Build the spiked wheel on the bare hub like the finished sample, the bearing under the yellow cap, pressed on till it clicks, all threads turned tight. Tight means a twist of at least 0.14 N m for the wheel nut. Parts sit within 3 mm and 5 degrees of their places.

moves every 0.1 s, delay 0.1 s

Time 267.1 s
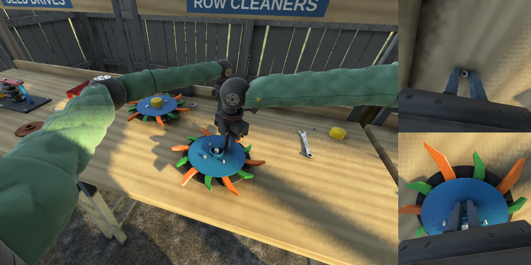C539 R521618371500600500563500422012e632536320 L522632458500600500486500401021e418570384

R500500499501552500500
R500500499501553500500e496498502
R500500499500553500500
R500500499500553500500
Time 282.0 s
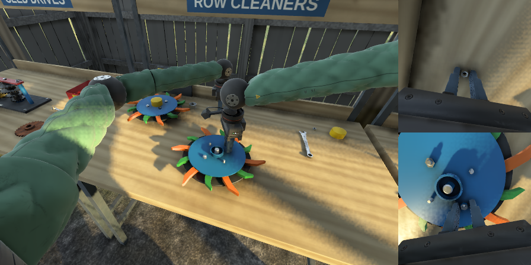C540 R521619371500600500491500600022e627519319 L522632458500600500486500401021e419570384

R501498498500487500500
R500498498500465500500
R500499499500450500500
R501499499500445500500e502516504
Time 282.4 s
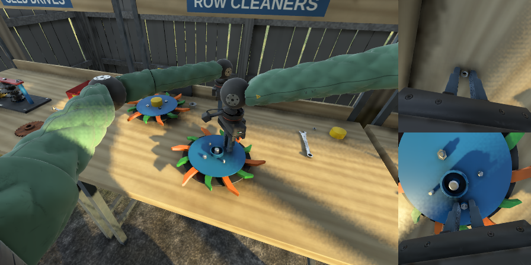C540 R521618371500600500458500591019e628520319 L522632458500600500486500401021e418570384

R501499499501445500500
R500499498501444500500
R500499498500444500500
R501498499500443500500e503514502
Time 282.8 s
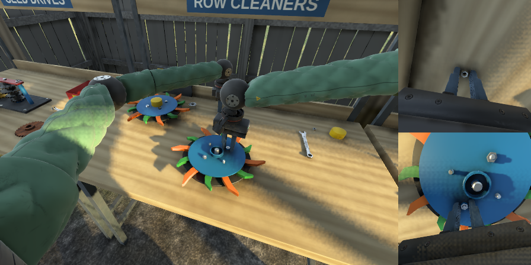C540 R520619371500600500405500530019e629525319 L522632458500600500486500401021e418570384

R501499499500445500500
R500499499500445500500
R500499499500445500500e502512502
R501498499500445500500
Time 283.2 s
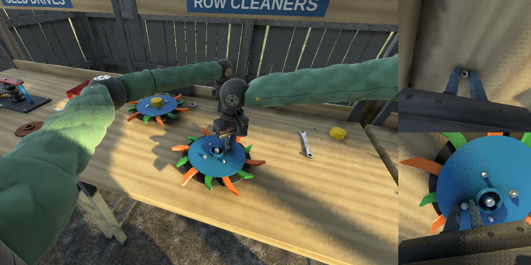C540 R520619371500600500414500450019e630530319 L522632458500600500486500401021e418570384

R501498498500444500500
R500499498500445500500e502513502
R500499499500444500500
R500498499500443500500
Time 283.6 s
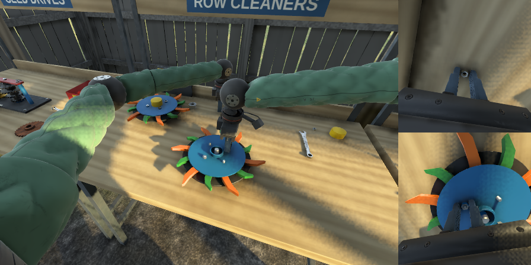C540 R521619371500600500479500402019e631533319 L522632458500600500486500401021e418570384

R500499499500444501500e500511502
R500499499500444501500
R501498498500445500500
R501498498500444500500
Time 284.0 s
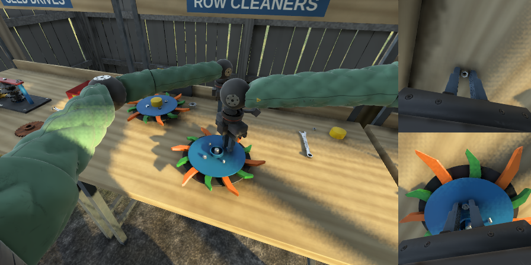C540 R521619371500600500559500419019e632535319 L522632458500600500486500401021e418570384

R500499499500445500500e500509502
R500499499500444500500
R500498499500444500500
R501499499500444500500e499509502
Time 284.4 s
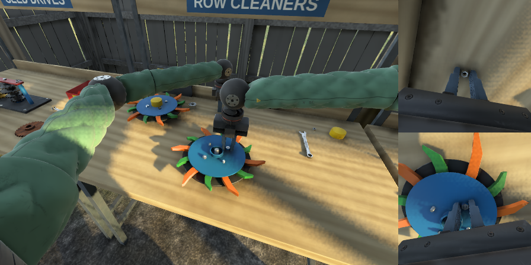C540 R520619371500600500599500489019e633538320 L522632458500600500486500401021e418570384

R501499499500457500500
R501498499501480500500
hold
R500499498500499500500
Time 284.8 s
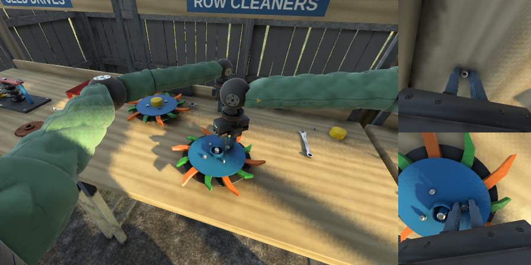C540 R521618371500600500592500538019e633539319 L522632458500600500486500401021e418570384

R500499498
hold
R501498499500501500481
hold
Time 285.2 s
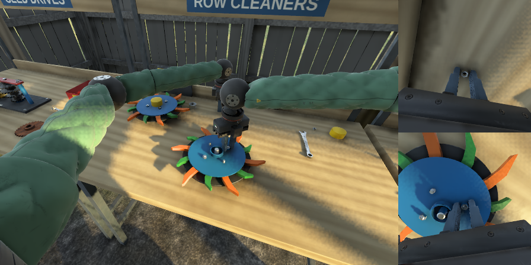C540 R521619371500600500592500539019e633539320 L522632458500600500486500401021e418570384

hold
hold
R501499499500512500500
R501499499500534500500
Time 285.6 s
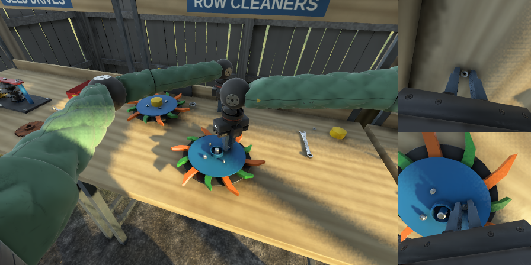C540 R521619371500600500592500538013e633539320 L522632458500600500486500401021e418570384

R501499499500549500500e497499502
R500499499500552500500
R500499498500555500500
R500499499500555500500
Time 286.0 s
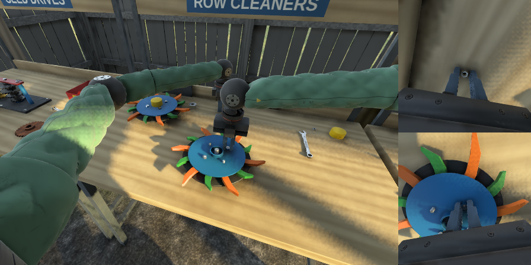C540 R521619371500600500597500477012e633538320 L522632458500600500486500401021e418570384

R500499499500555500500e497498502
R500499499500553500500
R500499499500554500500
R500499499500554500500e496498502
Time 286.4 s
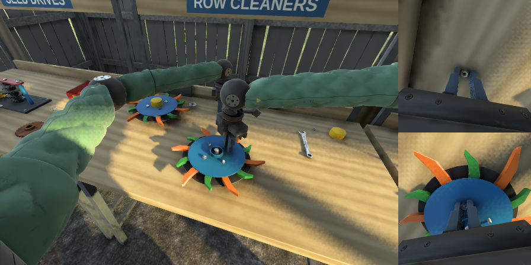C539 R521619371500600500540500408012e632536320 L522632458500600500486500401021e418570384

R499499499501554500500
R499499499501553500500
R499499499500554500500
R499499500500555500500e497497502
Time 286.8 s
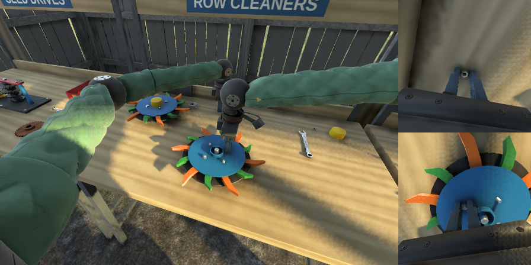C539 R521619371500600500461500408012e631533319 L522632458500600500486500401021e418570384

R499499500500555500500
R500499500501553500500
R500499500501554500500e495496502
R500499500501554500500
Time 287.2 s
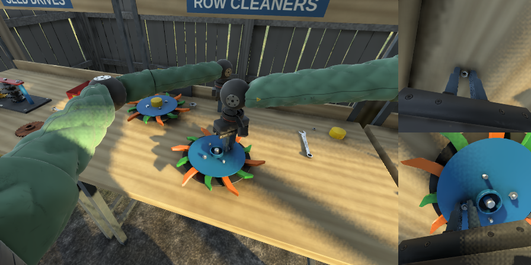C539 R521619371500600500406500466012e631530320 L522632458500600500486500401021e418570384

R500499500501554500500
R500499500500555500500e496496502
R500499500500555500500
R501499500500553499500
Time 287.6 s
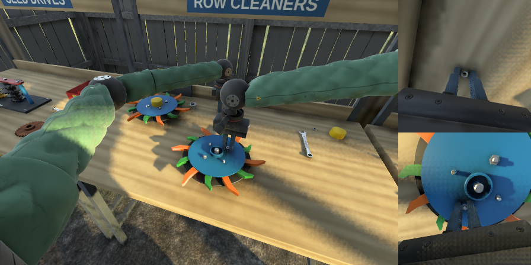C539 R520619371500600500407500536012e629526319 L522632458500600500486500401021e418570384

R501499500500554499500e495494502
R501498500501554500500
R501498500501546500500
R501498500500529499500
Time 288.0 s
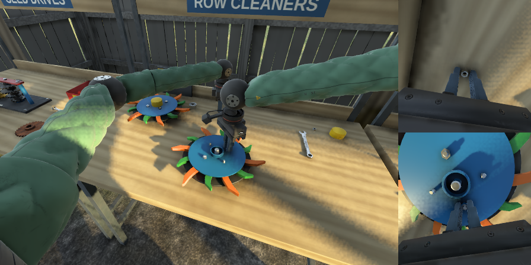C539 R521619371500600500470500595012e628522319 L522632458500600500486500401021e419570384

R501498499500516499510
R501498499501507500507
hold
hold
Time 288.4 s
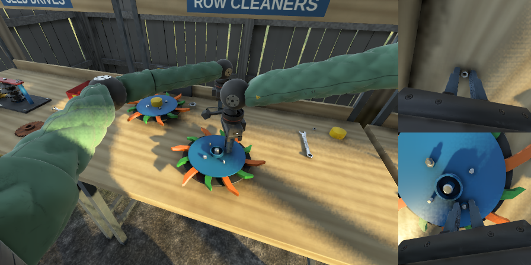C540 R521619371500600500491500600019e627520319 L522632458500600500486500401021e419570384

R500499499500487500500
R500499499500465500500e499511504
R501499499500450500500
R501498499500444500500
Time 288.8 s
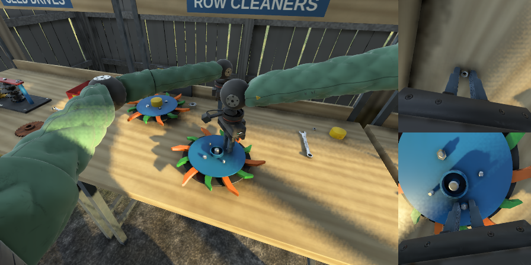C540 R521619371500600500459500591019e628521319 L522632458500600500486500401021e418570384

R501499498500443500500
R500499498500445500500e502514503
R500498499501446500500
R500498499501445500500
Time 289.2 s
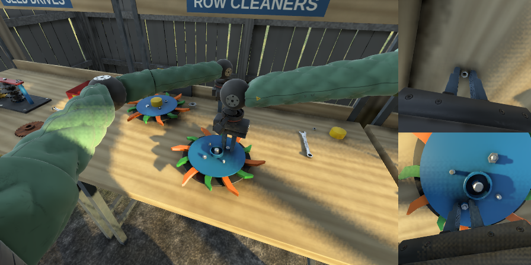C540 R520619371500600500405500530019e629526319 L522632458500600500486500401021e418570384

R501499499500444500500e501514503
R501499499500444500500
R500498499500445500500
R500499498500444500500
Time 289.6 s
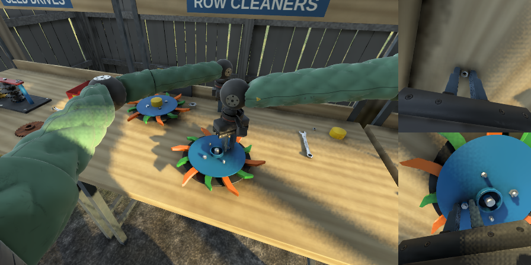C540 R521619371500600500409500459019e630529319 L522632458500600500486500401021e418570384

R500499498500444500500e501512502
R501499499500443500500
R500498499500444500500
R500499499500444500500e501511502
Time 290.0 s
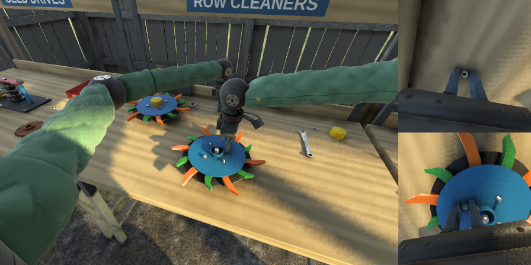C540 R521619371500600500480500402019e631533319 L522632458500600500486500401021e418570384

R501499498500444500500
R501498498500445500500
R500498499500445500500e501511502
R500499499500444500500
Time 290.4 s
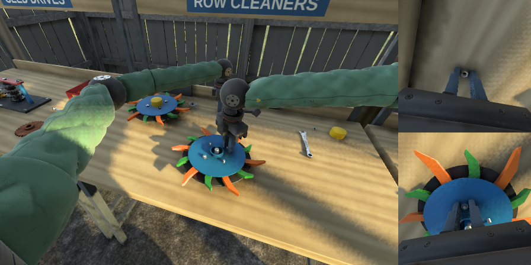C540 R521619371500600500550500413019e632536319 L522632458500600500486500401021e418570384

R500499499500444500500e500510502
R501499499500445500500
R501498499500444500500e501510501
R500499498500445500500
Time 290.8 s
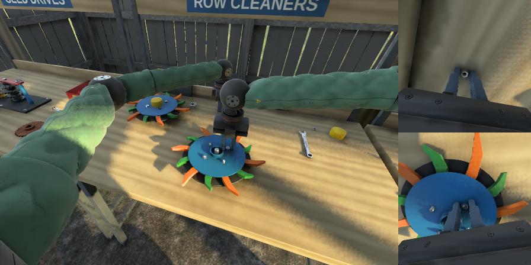C540 R521619371500600500599500490019e633539319 L522632458500600500486500401021e418570384

R500499498500457500500
R501499499500479500500
R501498499500495500500
hold
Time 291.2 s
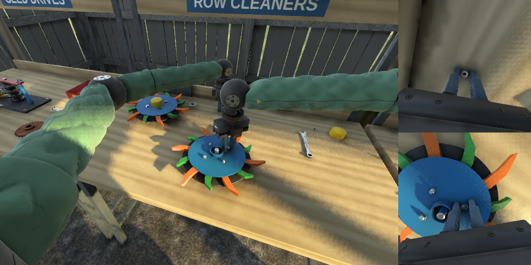C540 R521619371500600500592500538019e633541319 L522632458500600500486500401021e418570384

hold
R500499499500500500481
hold
hold
hold
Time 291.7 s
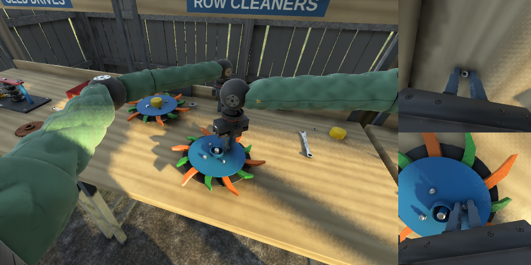C540 R521619371500600500592500539014e633541320 L522632458500600500486500401021e418570384

R501498499500512500500e499500501
R501498499500534500500
R500498499500549500500
R500498499500554500500e497499502
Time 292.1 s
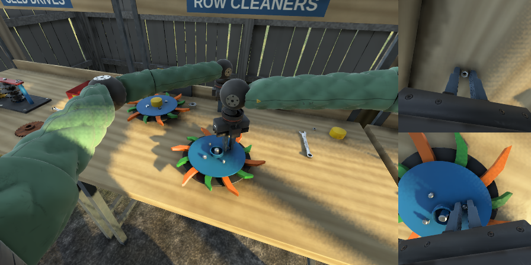C540 R521619371500600500599500517013e633539320 L522632458500600500486500401021e418570384

R500498499500554500500
R500498498501553500500
R500498499501553500500e499501501
R500498499500554500500
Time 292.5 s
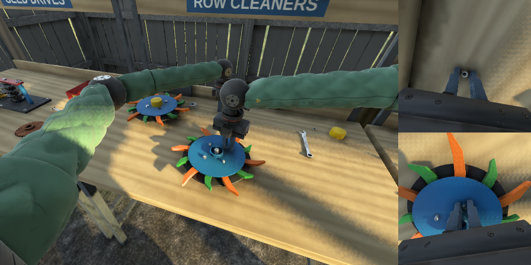C540 R521619371500600500580500440012e632537320 L522632458500600500486500401021e418570384

R500498499500553500500e497498502
R500498499500553500500
R500498499501554500500
R500498499501554500500e498498501
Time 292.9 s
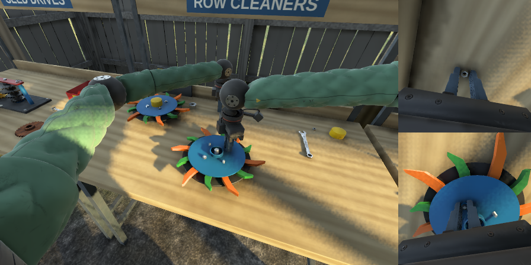C540 R521619371500600500512500401012e632535320 L522632458500600500486500401021e418570384

R500498499500554500500
R500498499500554500500e496497502
R500498499501554500500
R500498499501554500500
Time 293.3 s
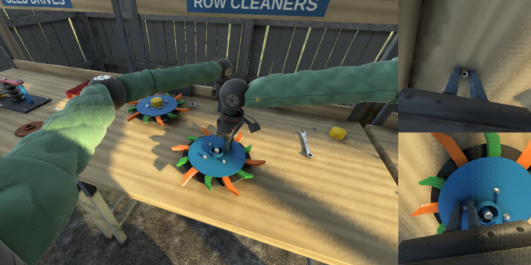C540 R521619371500600499436500423012e631532320 L522632458500600500486500401021e418570384

R500498499501554500500e496497502
R500498499501554500500
R500498499500555500500e496496502
R500498499500554500500
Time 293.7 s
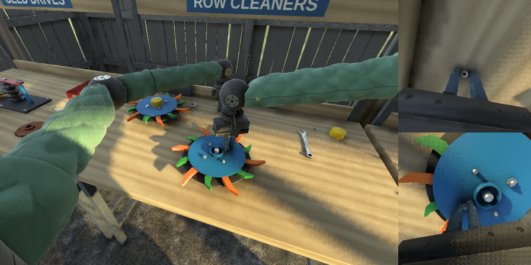C540 R520619371500600500400500493012e630528319 L522632458500600500486500401021e418570384

R500498499500554500500
R500498499500553500500e496494501
R500498499501545500500
R500498499501530500500
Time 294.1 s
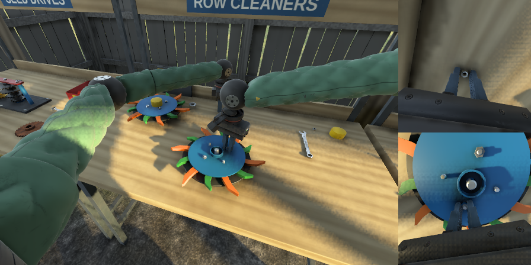C540 R520619371500600500426500568012e628524319 L522632458500600500486500401021e418570384

R500498499500516500500
R500498499500507500500
hold
hold
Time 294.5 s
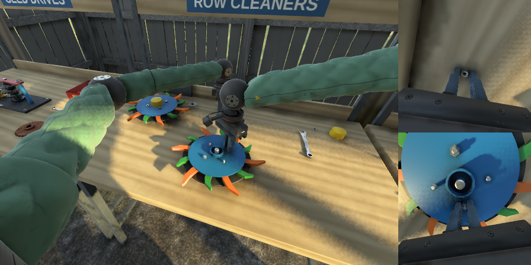C540 R520619371500600500449500586012e628522319 L522632458500600500486500401021e418570384

R500498499500501500510 L500498498500499500479
R500498499500500500509
hold
L501498499
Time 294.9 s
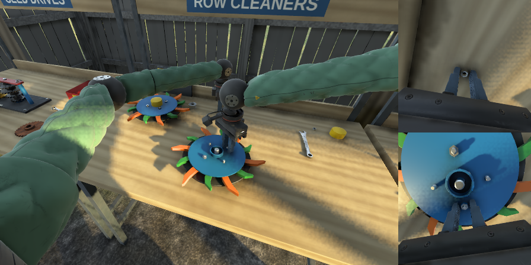C540 R520619371501600500449501586022e628522319 L522632458500600500487500401019e418570384

hold
hold
R501497499 L500497499
R504490500500498501500 L500489498501499500500
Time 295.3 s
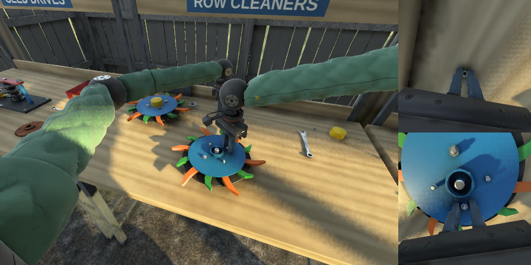C540 R520619371500600500449500586021e628522319 L522632458500600500487500401012e418570384

R509483502500496501500 L500479496501497500500
R524483508501490500500 L500471489500491500500
R539487515501485500500 L500469480500485500500
R546493518500482500500 L499473472500482500500e492493499
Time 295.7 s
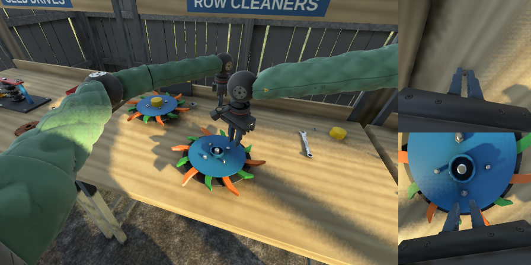C540 R526614373500600500443500582021e632521315 L522624456500600500494500400012e417567384

R549497519500481500500 L498476466499481500500e488492498
R548499519500481500500 L498481463499481500500
R550499520500481500500e519512486 L497485461499481500500
R549498520500482499500e516509488 L498487460499481500500
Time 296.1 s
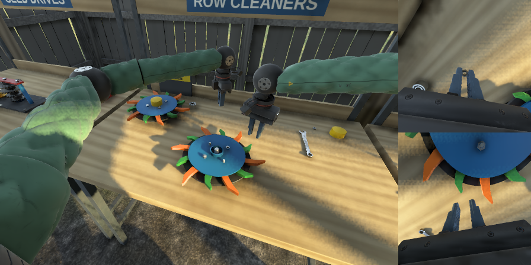C540 R548612383499600500420500560021e643525307 L521614441500600501525501403012e408562383

R549499519501481499500 L497489459499481500500
R549500519501481500500 L498492458500481500500
R550499520500481500500 L498494458500480500500
R550499521500481500500 L498496457499480500500
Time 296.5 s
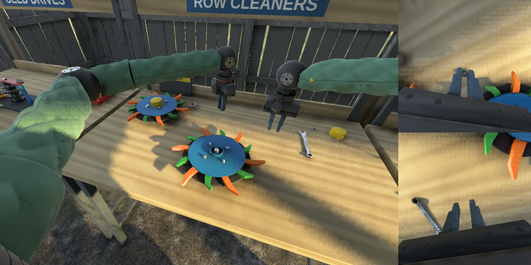C539 R570612392500600500407500535021e651528300 L519610424500600501552501415012e401562381

R549498520501481500500 L497498458499481500500
R548498519501481499500e505510497 L497499459499482500500e494503498
R549499520500481499500e503509499 L497499458499481500500e495502498
R548500520500481500500 L497498458500481500500e495503498
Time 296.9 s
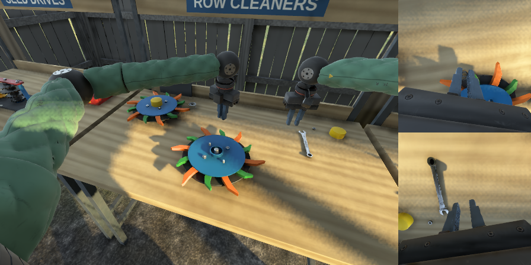C539 R589612400500600500401500511021e657532295 L518610408500600501572500430012e395563379

R548502519500481500500 L497499458500481500500e498504499
R548505519501481499500 L498499458499481500500
R546511519501481499500 L498499459499481500500
R544515519501481500500 L497498458499481500500
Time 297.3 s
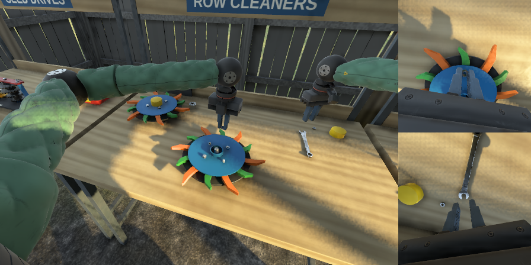C539 R612614410500600500402500479021e659536293 L517609388500600501590500457012e391562378

R538521515500483500500 L497499458499481500500
R526522510500486499500e493518512 L497499458500480500500
R513518506501490499500e493513511 L497499458500481500500
R504510502 L496499459499481500500
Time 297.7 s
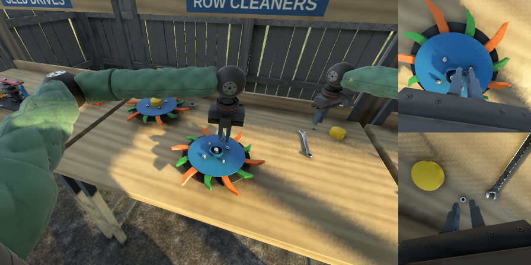C539 R626623416500600499409499459021e659543295 L516610373500600501598500481012e390564378

L496501461499482500500
R498498499500500500500 L498504471500486500500
L499506481500490500500
L499504491
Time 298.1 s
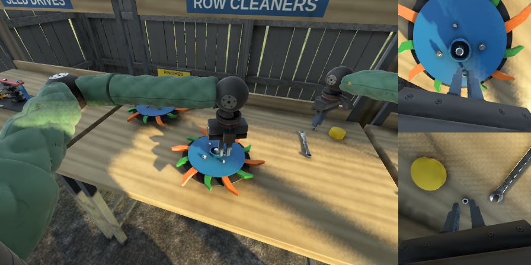C539 R627626417500600500411500455021e659545295 L515612356500600501600500508012e391565378

hold
hold
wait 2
L499499499500499500500
R499497499 L499499500
